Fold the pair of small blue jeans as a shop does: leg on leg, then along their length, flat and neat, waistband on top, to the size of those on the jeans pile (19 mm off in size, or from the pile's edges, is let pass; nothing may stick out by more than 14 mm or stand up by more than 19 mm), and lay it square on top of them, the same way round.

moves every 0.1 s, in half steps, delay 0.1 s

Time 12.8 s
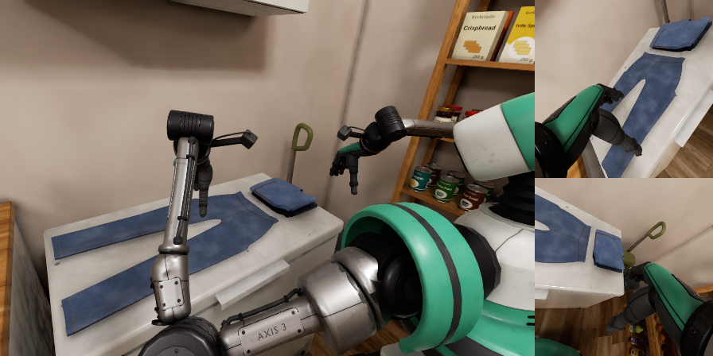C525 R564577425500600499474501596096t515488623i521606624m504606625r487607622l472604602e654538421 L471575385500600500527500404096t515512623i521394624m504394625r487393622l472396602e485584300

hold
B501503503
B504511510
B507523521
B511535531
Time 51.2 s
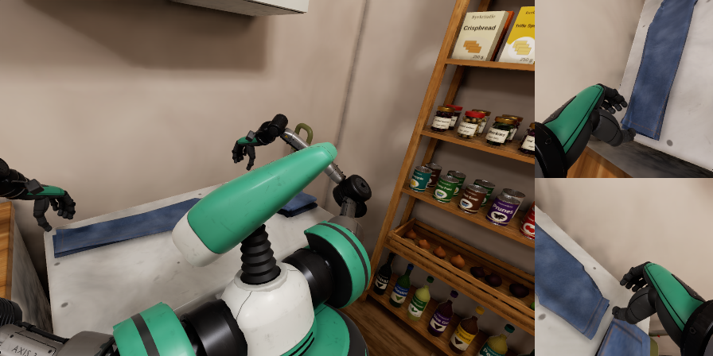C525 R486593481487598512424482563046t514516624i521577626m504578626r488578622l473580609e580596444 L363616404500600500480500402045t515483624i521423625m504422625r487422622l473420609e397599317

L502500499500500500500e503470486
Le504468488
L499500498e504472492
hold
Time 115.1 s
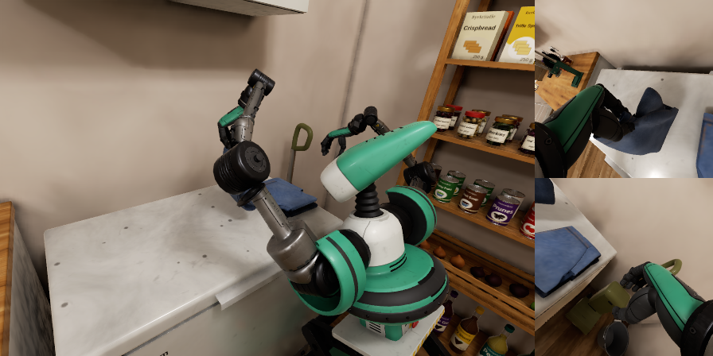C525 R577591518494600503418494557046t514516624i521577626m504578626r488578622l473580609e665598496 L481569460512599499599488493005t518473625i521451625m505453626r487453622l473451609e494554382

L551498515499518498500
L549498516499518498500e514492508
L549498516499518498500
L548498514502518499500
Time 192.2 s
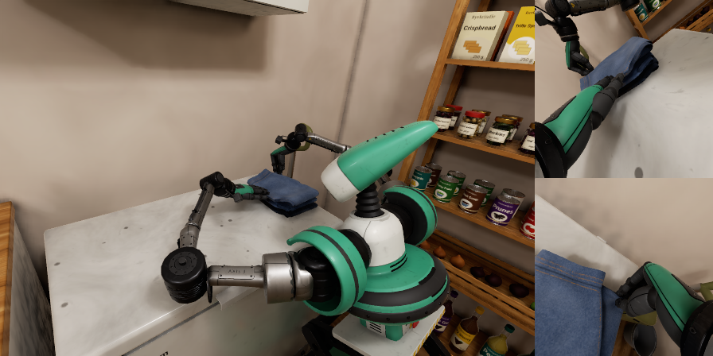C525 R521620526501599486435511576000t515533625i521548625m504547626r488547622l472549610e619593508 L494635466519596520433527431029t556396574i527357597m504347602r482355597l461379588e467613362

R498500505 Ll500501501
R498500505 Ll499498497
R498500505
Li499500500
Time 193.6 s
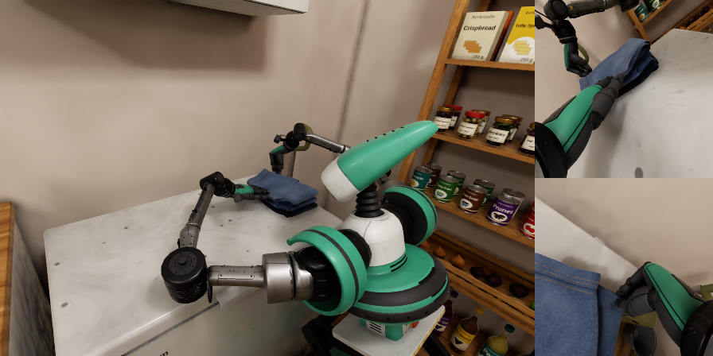C525 R520620528501599486436511576000t515533625i521548625m504547626r488547622l472549610e618593508 L494635466519596520433527431029t556396574i526357597m504347602r482355597l461380589e467613362

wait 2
Li501501500
Rt502520493i499491496m500497497r499503500l500502500
Rt501506497i500506501m499510500r499508500l498510501
Rt501490499i500523502m500522500r499527502l499522501
Rt501484500i500525502m500523501r500527500l500523500 Li500500501
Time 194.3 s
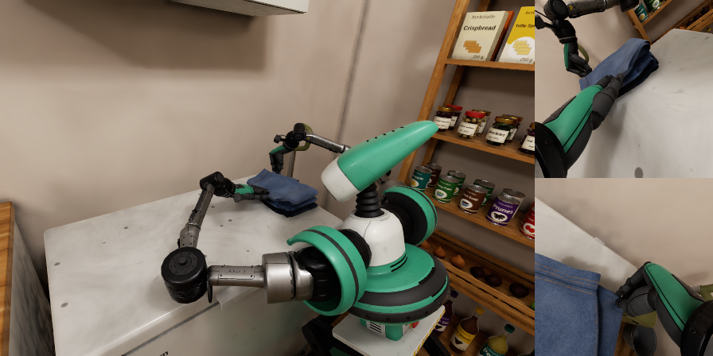C525 R520620528500599486435511576003t514534624i521550626m504552626r487552622l471555610e618593508 L494635466519596520433527431029t556396574i527357596m504347602r482355597l461380589e467613362

Rt500481500i499524498m501515499r501519499
Rt500488500i500512498m500511499r501508499l501508499
Rt500496500l501506499
Ri500501500r500501500
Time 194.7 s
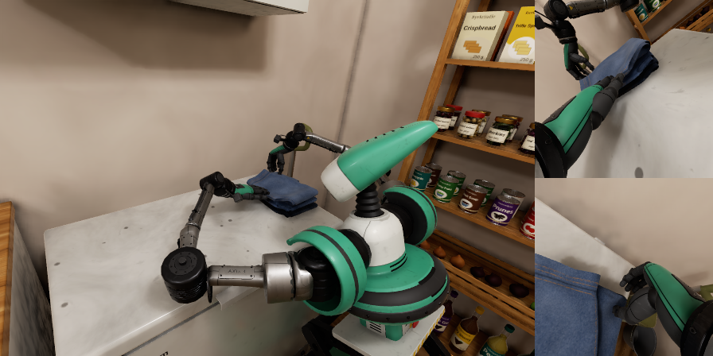C525 R520620528500599486436511576044t515516624i521576625m504574625r488576622l472575610e618593508 L494635466519596520433527431030t556396574i527357597m504347602r482355597l461380589e467613362

Rt500501500m500501500
Rt500501500
hold
hold
Li499500500
hold
hold
R498498501 Li500501501
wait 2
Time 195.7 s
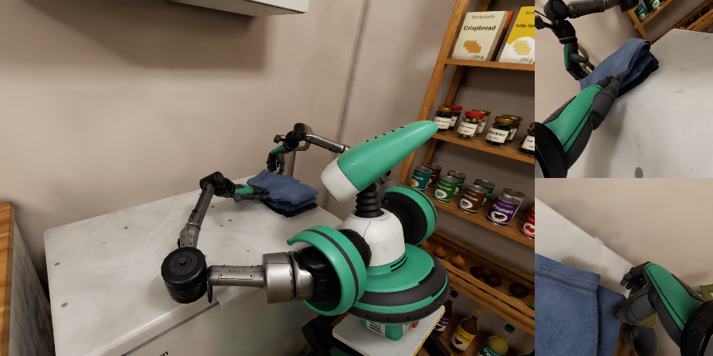C525 R520620528500599486436511576045t515517624i521577625m504576625r488577622l472579609e618593508 L494635466519596520433527431029t556396574i527357597m504347602r482355597l461380589e467613362

R500496500
R500492500
R501486502498500501500
R503480503496500501500
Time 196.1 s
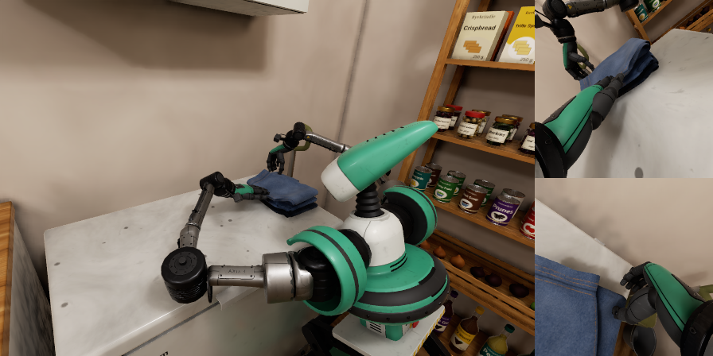C525 R520618528500599486435511576045t515517624i521577625m504576625r488577622l472579609e617593508 L494635466519596520433527431029t556396574i527357597m504347602r482355597l461380589e467613362

R504476505494500500500
R504476505493500498500
R507482506493500498500
R509490507491500499500
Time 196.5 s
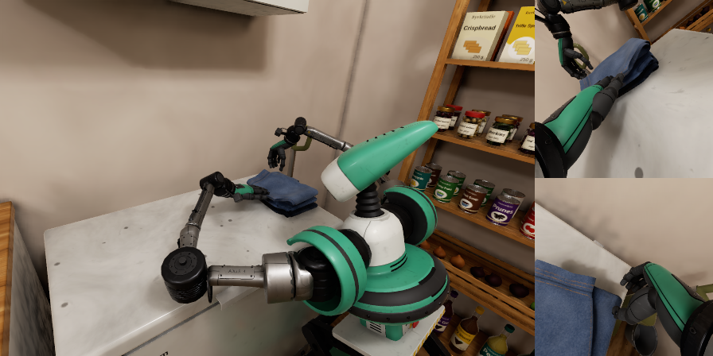C525 R521614529501598481436515575045t515517624i521577625m504576625r488577622l472579609e616591507 L494635466519596520433527431029t556396574i527357597m504347602r482355597l461380589e467613362

R513496512489500500500 Lm501506508
R518500515487498500500
R525502514483496500500
R530504517478496500500 Lm501506506
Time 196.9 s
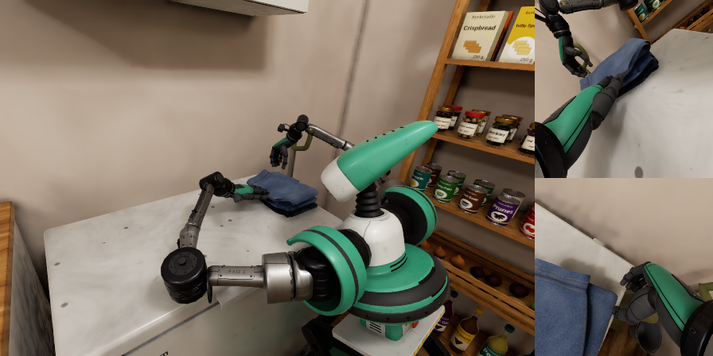C525 R524613531501596472435522572045t515517624i521577625m504576625r488577622l472579609e618592508 L494635466519596520433528431030t556396574i527357597m505346602r482355597l461380589e467613361

R532506518478496500500 Lm501506507
R535506519476494498500 Li500499500
R534506517476494498500 Lm500506506
R531506514476496498500
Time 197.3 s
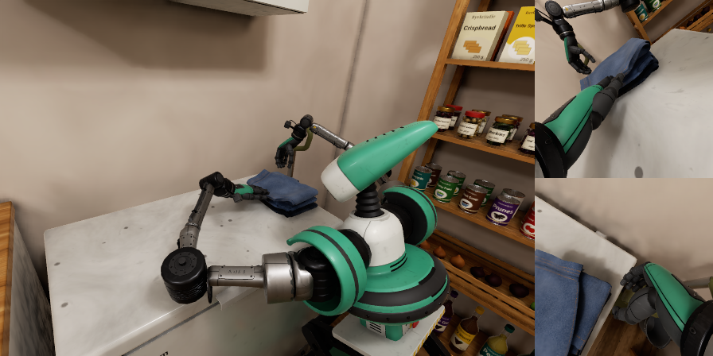C525 R531614534503590457432534565045t515517624i521577625m504576625r488577622l472579609e619594508 L494635466519596520433528431030t556396574i527356596m505347603r482355597l461380589e467613361

R526508512478496498500
R523510511477496496500 Lm500506506
R520512508479498495500
R519516506479500495500 Li500500499
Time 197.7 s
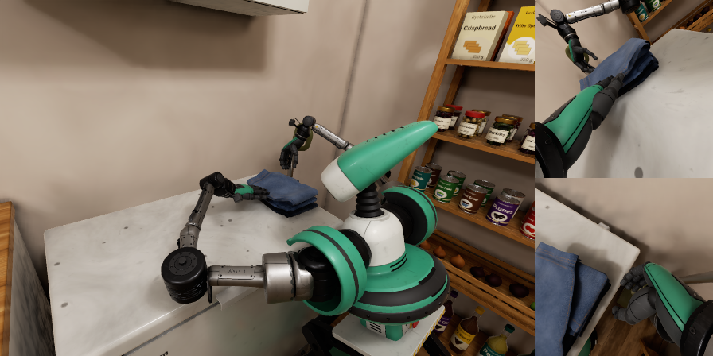C525 R537616536506582443432545558045t515517624i521577625m504576625r488577622l472579609e618596509 L494635466519596520433527431030t556396574i527356596m504346602r482355597l461380588e467613362

R519520506479500495500
R519526506477500496500 Li500501500
R518530504479500495500
R518534504479500495500 Li500501501
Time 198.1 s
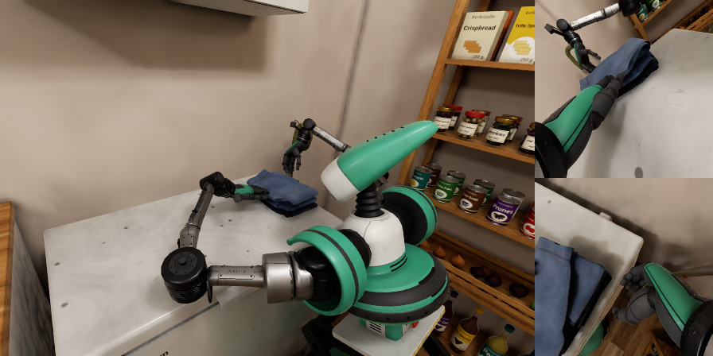C525 R541620536508572431433556550045t515517624i521577625m504576625r488577622l472579609e617599509 L494635466519596520433527431030t556396574i527356596m504346602r482355597l461380588e467613362

R518536502478502493500
R515538501478502493500 Li500500501
R515540501479502491500
R515542499479504491500 Li500501502
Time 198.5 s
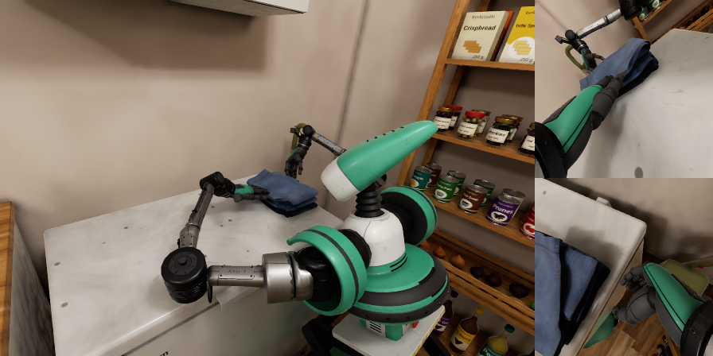C525 R544628536510560420437566541045t515517624i521577625m504576625r488577622l472579609e615603509 L494635466519596520433527431030t556396574i527356596m504346602r482355597l461380588e467613362

R512534498485504493500
R506518500 Lm501507506
R502502499497500499500
hold
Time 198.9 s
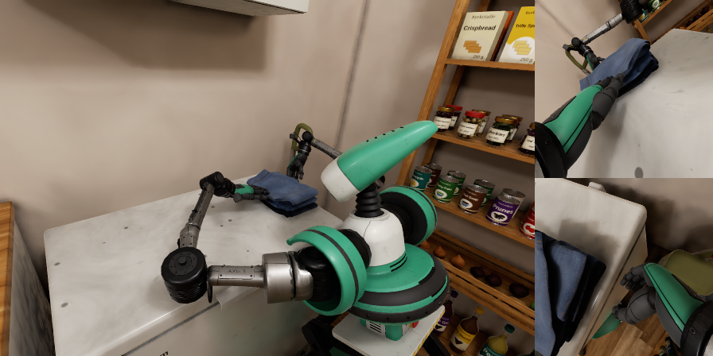C525 R546632536511553416440571537045t515517624i521577625m504576625r488577622l472579609e615605509 L494635466519596520433527431029t556396574i527357597m504347601r482355597l461379588e467613362

Lm501506507
R498500501 L500492500498500501500
L502480499496502501500
R500500500 L504470500i500501500
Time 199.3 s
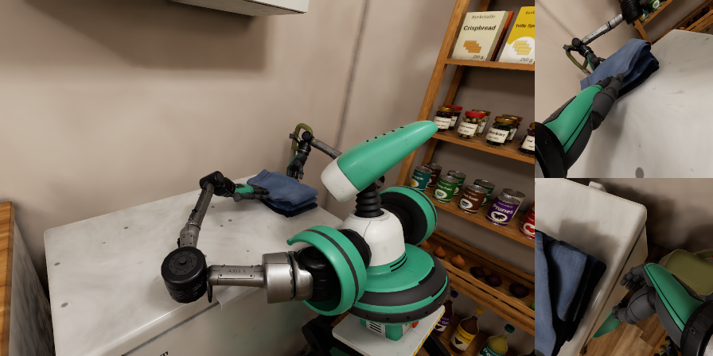C525 R546632536511553416440571537045t515517624i521577625m504576625r488577622l472579609e614605509 L494633466519596519432527431028t556396574i527357598m505350606r482355597l461379588e467612362

L507462502i500500499
L510462505500500500500m500498498
L517468504m499495495
L526476507501500497500m499495494
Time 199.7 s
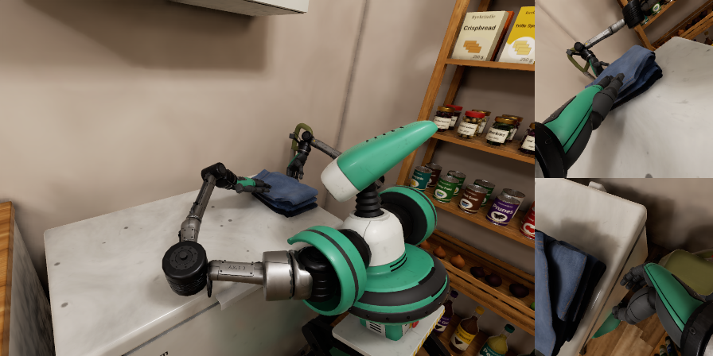C525 R546632536511553416440571537045t515517624i521577625m504576625r488577622l472579609e614605509 L496626467519597518432526431028t556396574i527357597m505350606r482355597l461379588e467610365

L540478509503500497500
L553482510505500496500m500498498
L562484513507500495500e500492511
L569488513506500493500
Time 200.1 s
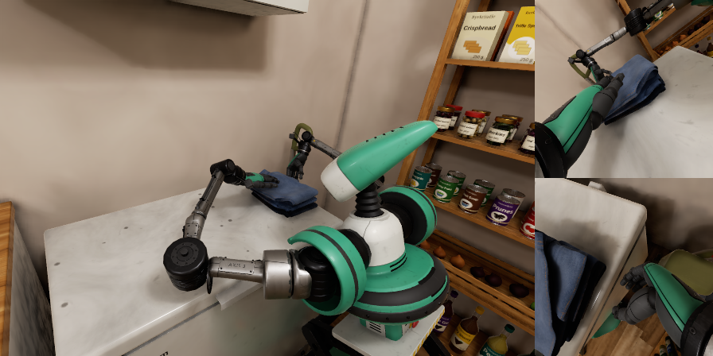C525 R546632536511553416440571537045t515517624i521577625m504576625r488577622l472579609e614605509 L507622470521595521433530432030t556396574i527357597m504346601r482355597l461379588e467609367

L569492513506500493500
L566496512506500493500
L564500510506500493500
L563504508506500493500
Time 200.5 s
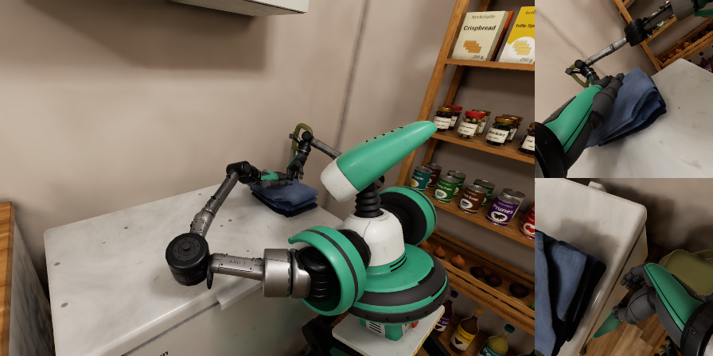C525 R546632536511553416440571537045t515517624i521577625m504576625r488577622l472579609e614605509 L521621472526593525434536433030t556396574i527357597m504346602r482355597l461379588e467609371

L562508507506500493500
L558510506507500495500e503498514
L551512506505500496500e502498512
L544514505505500496500e502500512
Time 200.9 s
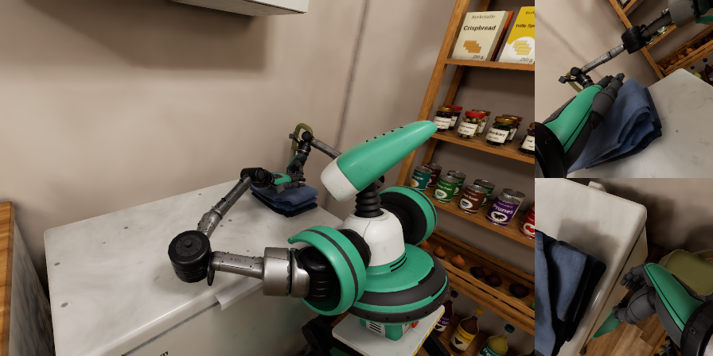C525 R546632536511553416440571537045t515517624i521577625m504576625r488577622l472579609e614605509 L533623474529591529436540435030t556396574i527357597m504346602r482355597l461379588e467609374

L537520503
L527520503503500497500
L520524501
L513522500
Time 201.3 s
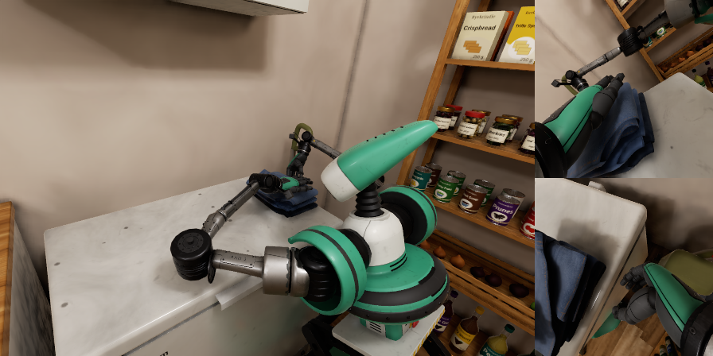C525 R546632536511553416440571537045t515517624i521577625m504576625r488577622l472579609e614605509 L539627475531590530437543436030t556396574i527357597m504346602r482355597l461379588e467611375

hold
L502502499
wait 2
L500502500
L500506500
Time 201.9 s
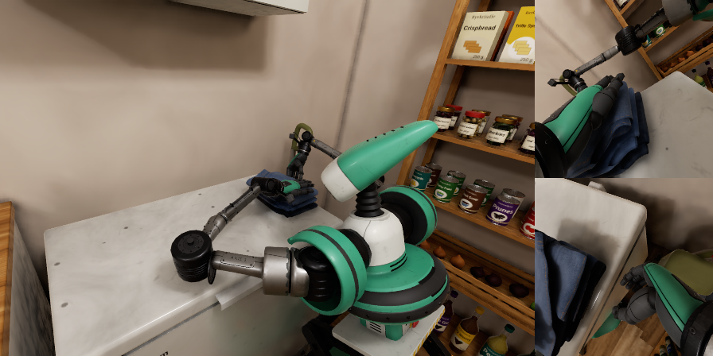C525 R546632536511553416440571537045t515517624i521577625m504576625r488577622l472579609e614605509 L540629475531590530437543436030t556396574i527357597m504346602r482355597l461379588e467612375

L500510500
L500512500
L500512500
L502512499
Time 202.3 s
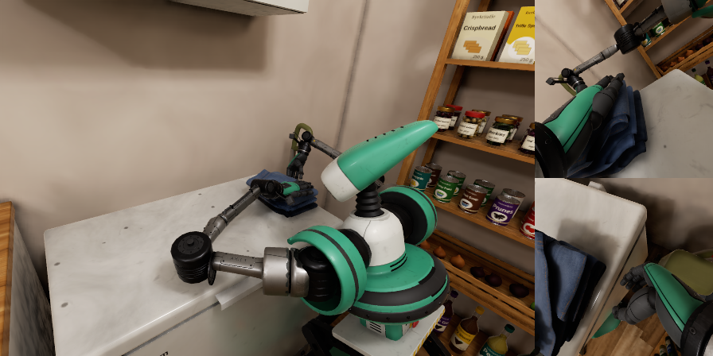C525 R546632536511553416440571537045t515517624i521577625m504576625r488577622l472579609e614605509 L540632475531590530437543436030t556396574i527357597m504346602r482355597l461379588e467613375

L502512499
L499510498
L499510498
L500510500
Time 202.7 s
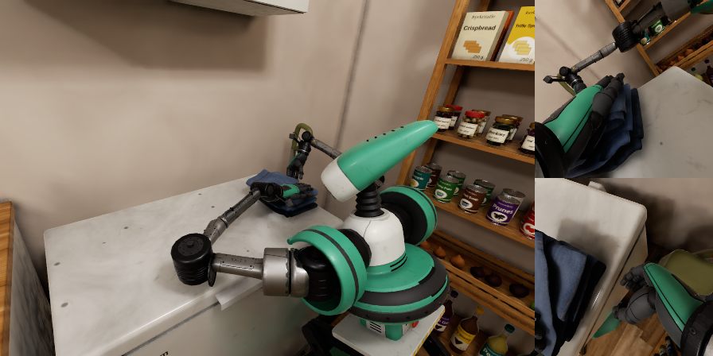C525 R546632536511553416440571537045t515517624i521577625m504576625r488577622l472579609e614605509 L540634475531590530437543436030t556396574i527357597m504346602r482355597l461379588e467614375

L500512500
L500512500
L500512500
L500512500l500501500
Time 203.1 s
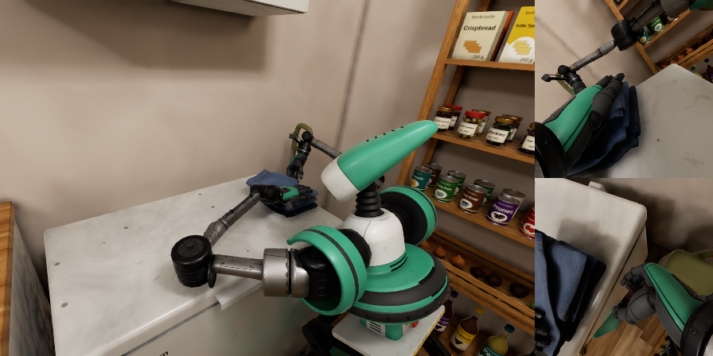C525 R546632536511553416440571537045t515517624i521577625m504576625r488577622l472579609e614605509 L540636475531590530437543436030t556396574i526357596m504346602r482355597l461379588e468615375

L500514500l500500499
L502516499
L501518497i501500501l499497494
L499520498i501501502r501501501l500500498
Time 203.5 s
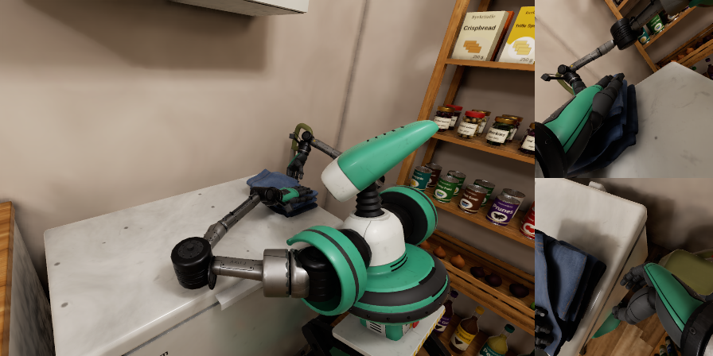C525 R546632536511553416440571537045t515517624i521577625m504576625r488577622l472579609e614605509 L540638475531590532437544436031t556396574i526355595m504346601r482354597l460378587e468616374

L500498500498500501500t500500501m500501501l499497494
Li501503504l499499496
Lm500502502l499498495
Lm500501501l499498493
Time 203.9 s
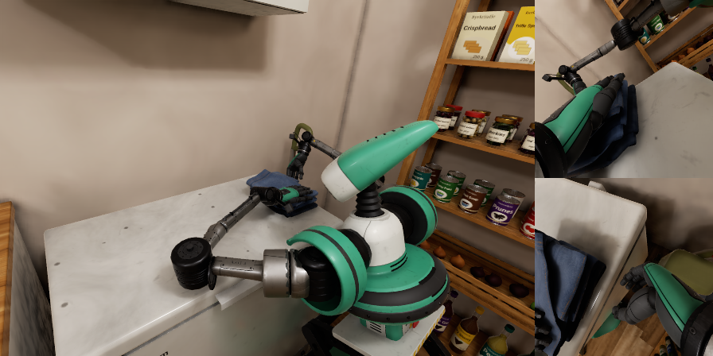C525 R546632536511553416440571537045t515517624i521577625m504576625r488577622l472579609e614605509 L540637475531590532437544436030t556396575i527356596m504346602r483355597l460376583e468616374

Ll499498495
Li500502502l500500501
Lt499500500l500502505
L502504499r500501502l501502505
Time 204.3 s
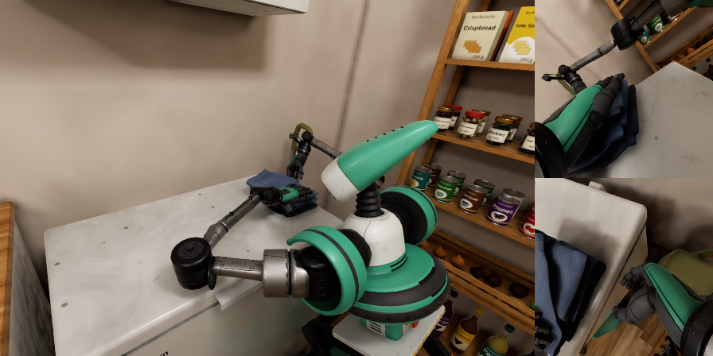C525 R546632536511553416440571537045t515517624i521577625m504576625r488577622l472579609e614605509 L540637475531590532437544436030t556396575i527356597m504347602r483355597l459375581e468616374

L502508499
L499514498i500502502l501501502
L499516498496502501500r500501501l500501502
L501516497l500502503
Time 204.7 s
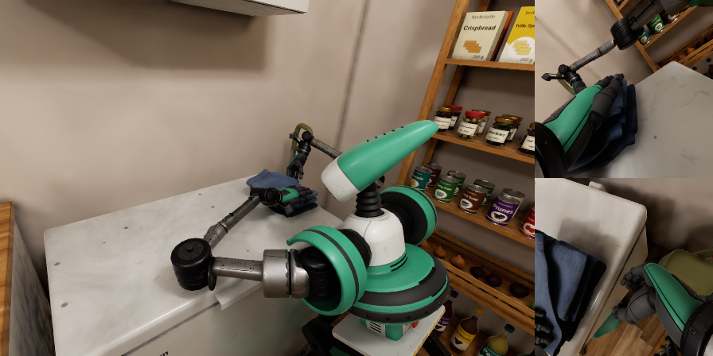C525 R546632536511553416440571537045t515517624i521577625m504576625r488577622l472579609e614605509 L540638475531590532437545436030t555396575i526355595m504346601r483354597l460376583e468617374

L500516500t501500500
L500518500i501504504r500502502
L500520500t501500500
Li501505505m500502502r500503502l501502503
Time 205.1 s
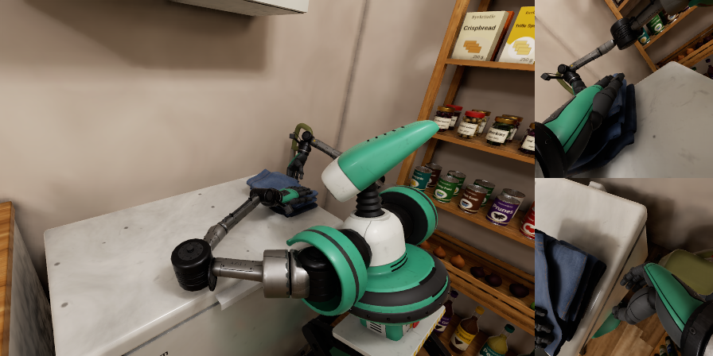C525 R546632536511553416440571537045t515517624i521577625m504576625r488577622l472579609e614605509 L540638475532589532437545436031t556396574i526355595m504346601r482354596l460376584e468617374

L500520500
Lt500500501i501505506m500502503r500503503l501503503
L499522498
Lt498500501i502505506
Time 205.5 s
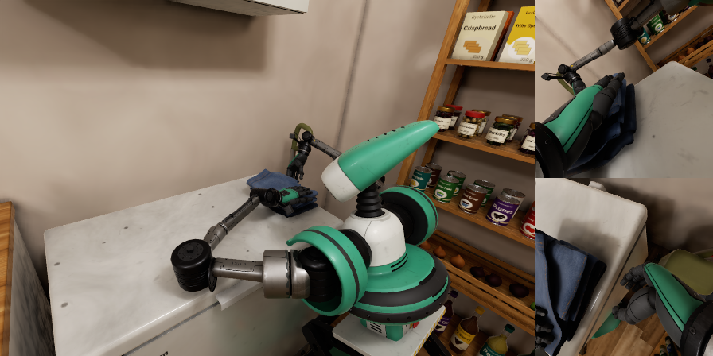C525 R546632536511553416440571537045t515517624i521577625m504576625r488577622l472579609e614605509 L540638475532589532437545436031t558397574i526355595m504346601r482355596l460377585e468617374

Lm501503503
Li502506507r501503504
Lm501503503
Lm501503504
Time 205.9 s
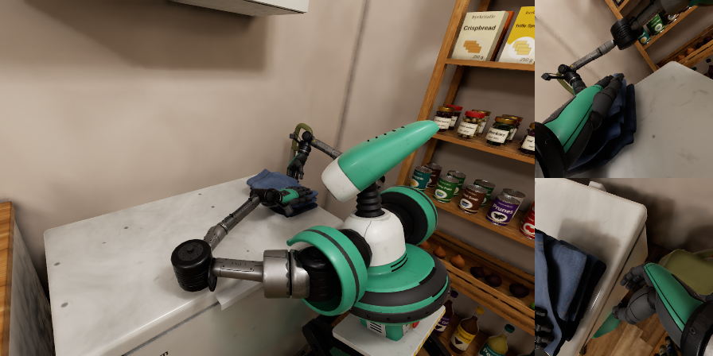C525 R546632536511553416440571537045t515517624i521577625m504576625r488577622l472579609e614605509 L540638475532589532437545436030t555396574i526356596m504346601r482355597l460377585e468617374

Li502506507
Li502507507
L500522500t501501501m501504504r500503504
hold
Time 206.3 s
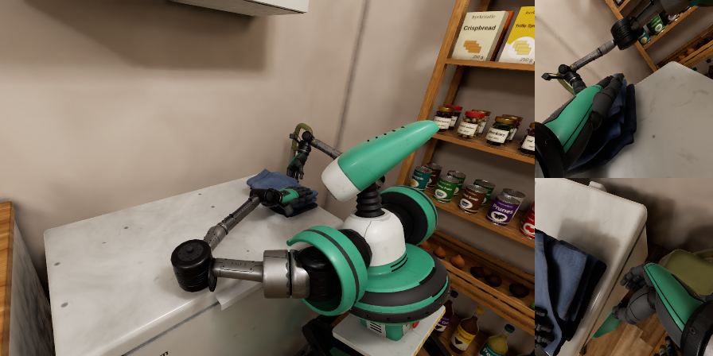C525 R546632536511553416440571537045t515517624i521577625m504576625r488577622l472579609e614605509 L540638475532589532437545437030t555396574i526356596m504346602r482355597l460377585e468617374

hold
L499522498
L498500501498500501500i502507507r500503503
L500496500497500503500
L500494500495502504500r500503502
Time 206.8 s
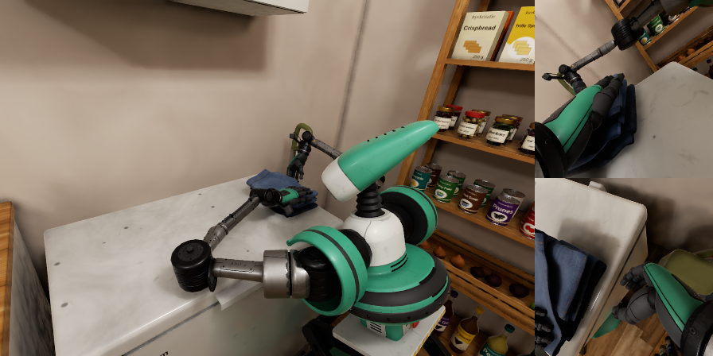C525 R546632536511553416440571537045t515517624i521577625m504576625r488577622l472579609e614605509 L540637475532589533438546436028t556397575i527358598m505348603r483356599l461378586e468617374

L499484498495502504500i501504504m500501501
L499472498i501503504r500501500l499501501
L497466503t500499500i501501502m499499499r500499499l499500500
L494466507i500499499m499498498r500498498l500499499
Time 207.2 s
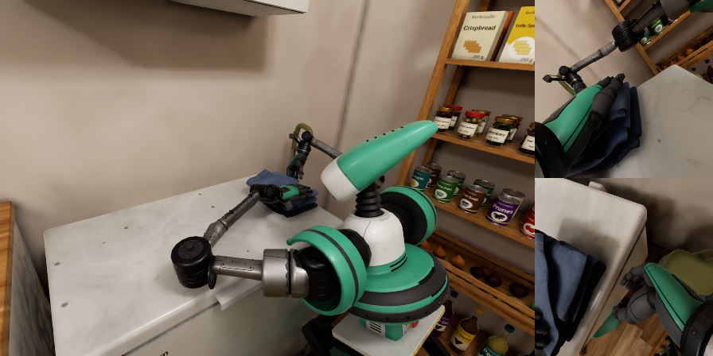C525 R546632536511553416440571537045t515517624i521577625m504576625r488577622l472579609e614605509 L540633475531590531437543436026t556397575i529361602m505349605r483358600l460379587e468615375

L486468514i498496496m499498497r500498498l500498498
L477470524t501500499i498496495r500498498
L466474534t500500499m500499499e503490520
L458476541
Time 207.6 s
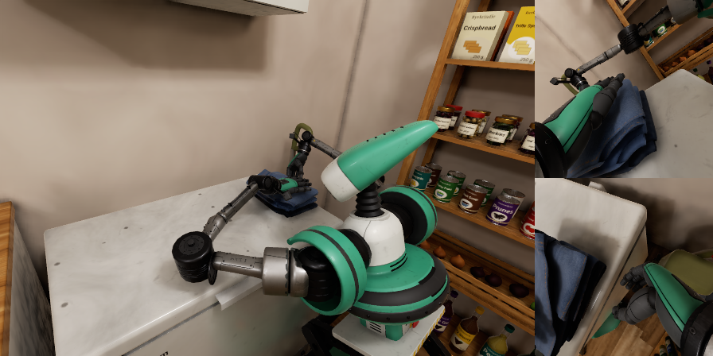C525 R546632536511553416440571537045t515517624i521577625m504576625r488577622l472579609e614605509 L536627479531590530436543436029t556396574i527358598m504347602r483356597l460377585e468613379

L454482547t499500500i500499499
L454488547
L455494545
L456498542
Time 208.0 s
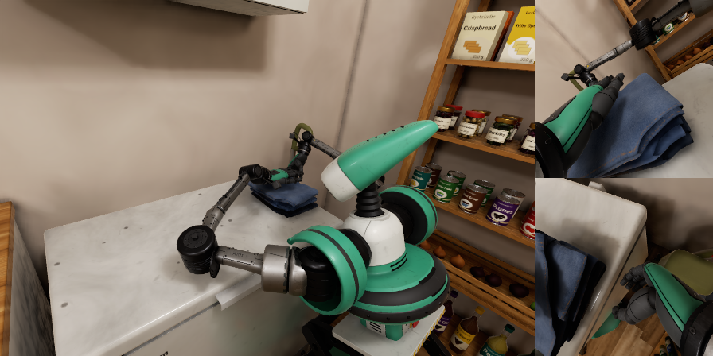C525 R546632536511553416440571537045t515517624i521577625m504576625r488577622l472579609e614605509 L526623488531590530436543436030t556396574i527357597m504347602r483355597l460377585e470613385

L458502541500498500500e509498529
L460502541497498499500
L463502539
L468502535
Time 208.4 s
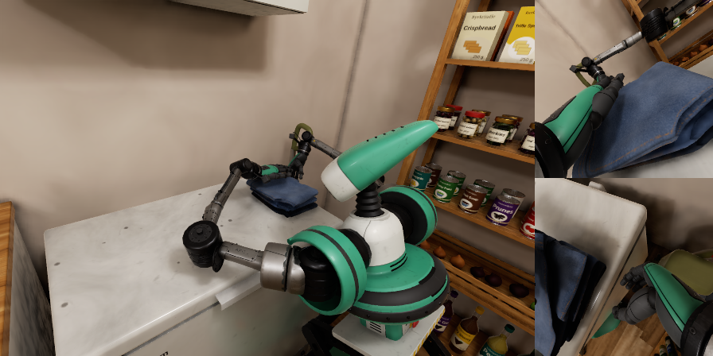C525 R546632536511553416440571537045t515517624i521577625m504576625r488577622l472579609e614605509 L517624497531590529437543435030t556396574i527357597m504347602r483355597l460377585e472613392

L472504528500498500500
L476508522
L483516517
L488522513
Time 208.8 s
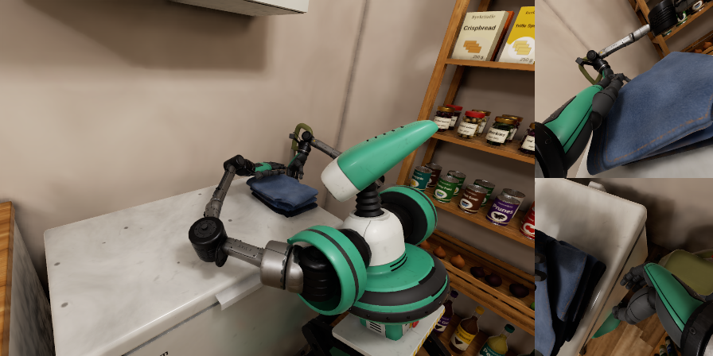C525 R546632536511553416440571537045t515517624i521577625m504576625r488577622l472579609e614605509 L512625503531590529438543435030t556396574i527357597m504347602r483355597l460377585e474615396

L494516507
L496506501
hold
hold
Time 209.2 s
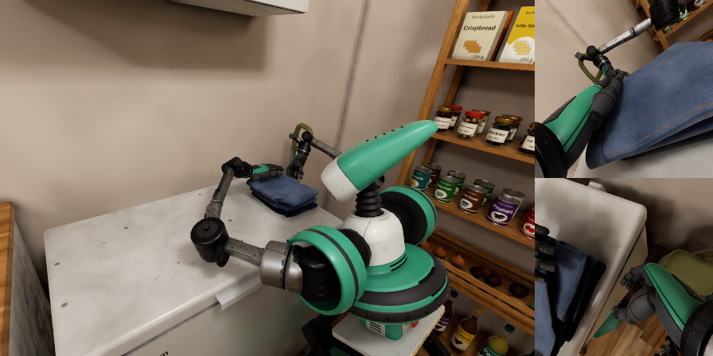C525 R546632536511553416440571537045t515517624i521577625m504576625r488577622l472579609e614605509 L510628504531590529438543435030t556396574i527357597m504347602r483355597l460377585e474616396

hold
L502504499
L502510499
L500512500
L500512500
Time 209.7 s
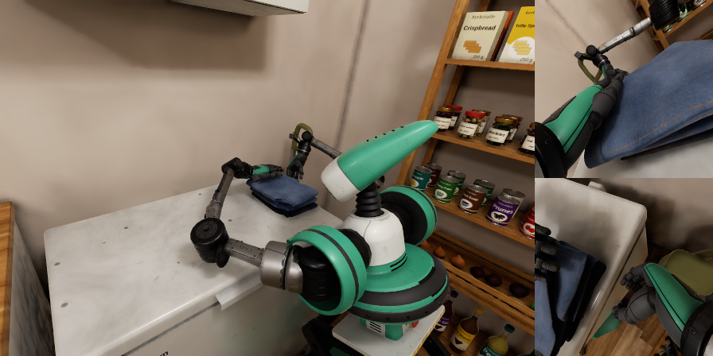C525 R546632536511553416440571537045t515517624i521577625m504576625r488577622l472579609e614605509 L510629504531590529438543434030t556396574i527357597m504347602r483355597l460377585e474616396

L500510500
L502512499
L499512498
L499512498e499498496
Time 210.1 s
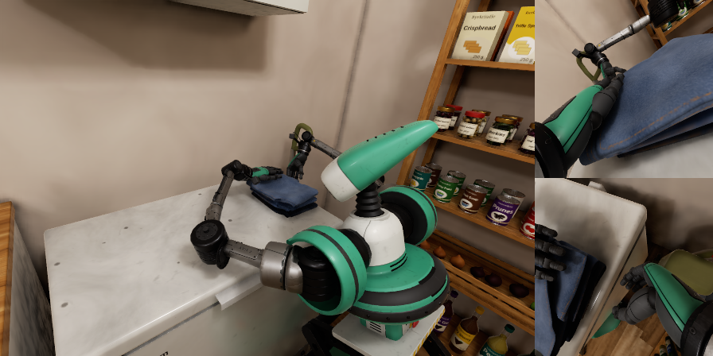C525 R546632536511553416440571537045t515517624i521577625m504576625r488577622l472579609e614605509 L510632504531590529438543434030t556396574i527357597m504347602r483355597l460377585e474618396

L500510500
L502510499
L502512499
L500510500
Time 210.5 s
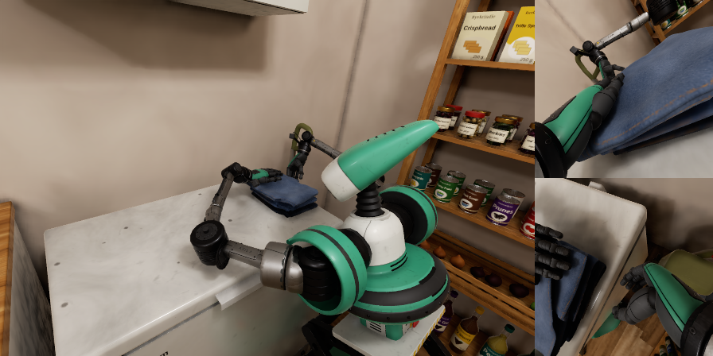C525 R546632536511553416440571537045t515517624i521577625m504576625r488577622l472579609e614605509 L510634504531590529438543434030t555396574i527357597m504347602r483355597l460377585e474618395

L500510500
L502512499r500500501
L502514499
L500514500r500501502
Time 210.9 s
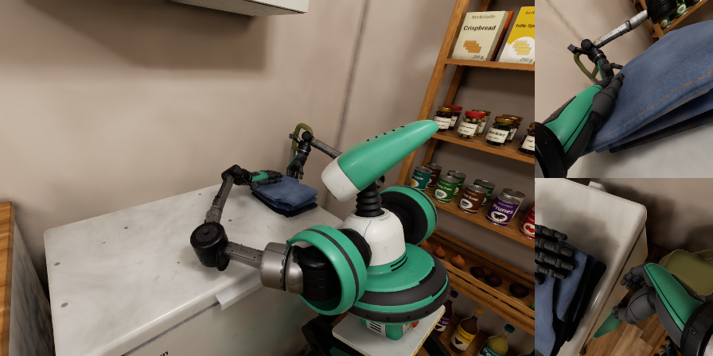C525 R546632536511553416440571537045t515517624i521577625m504576625r488577622l472579609e614605509 L510636504531590529438543435030t555396574i527357597m504347602r482354596l460377585e474619395

L500514500r500502502
L500518500
L500520500t501501502r500502502
L500500500500500500500
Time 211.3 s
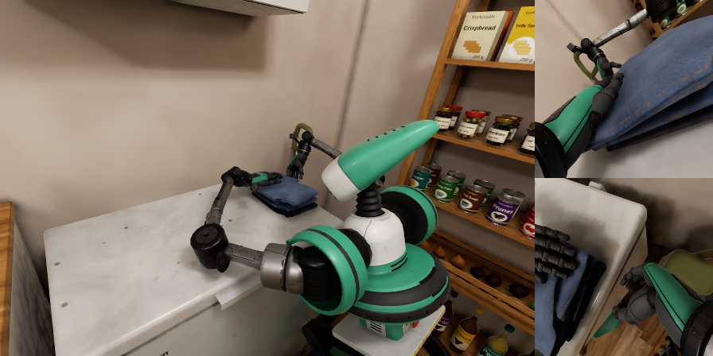C525 R546632536511553416440571537045t515517624i521577625m504576625r488577622l472579609e614605509 L510637504532590530438544435029t555395573i527356596m504346602r482355597l460377585e474620395

L500498500499500503500
L500502500497500503500r500502500
Lt500501502r500502500
Lr500500497
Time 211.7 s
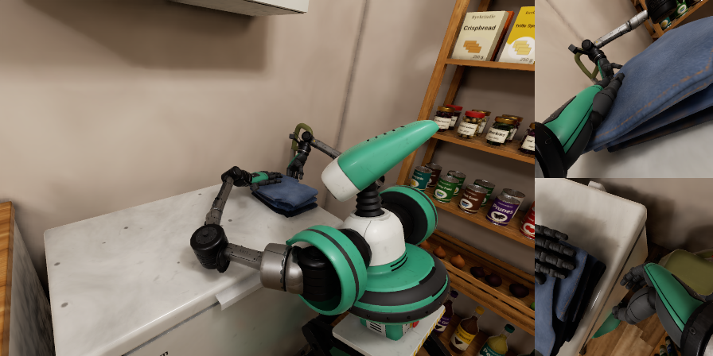C525 R546632536511553416440571537045t515517624i521577625m504576625r488577622l472579609e614605509 L510636504532590530438544435030t556396574i527356596m504346602r482356598l460377585e474620395

hold
Lt501501501r500501500
hold
L500508500
L499514498r501501502
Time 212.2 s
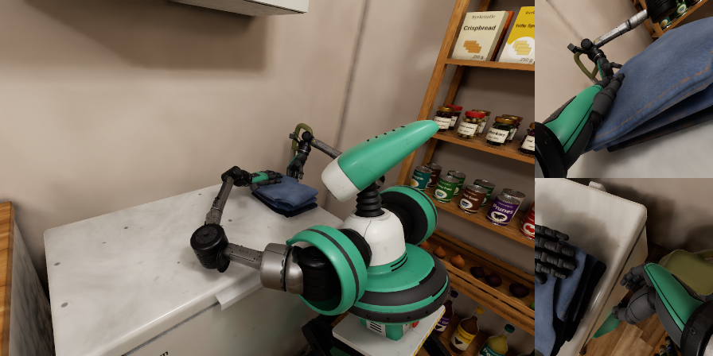C525 R546632536511553416440571537045t515517624i521577625m504576625r488577622l472579609e614605509 L510636504532590530438543435030t556396574i527356596m504346602r482356596l460377585e474620395

L499518498
L499520498r501501503
L500522500r500503505
L500524500m500501501r500503504
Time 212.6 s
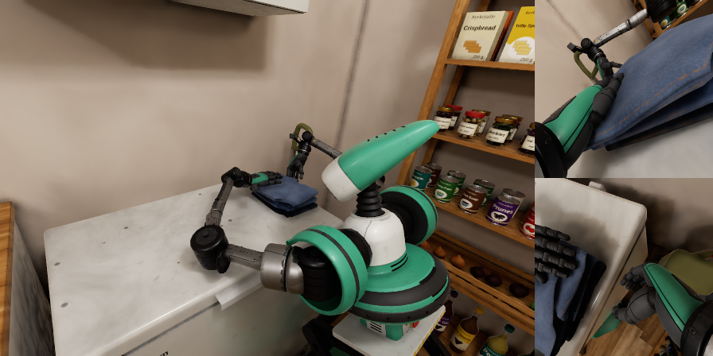C525 R546632536511553416440571537045t515517624i521577625m504576625r488577622l472579609e614605509 L510637504532590530438544435029t556395573i527356596m504346601r483355596l460377585e474621394

L499524498t501502503r500502503
L499526498t501503504m500502502
L499526498i500502502
L499528498r500503504
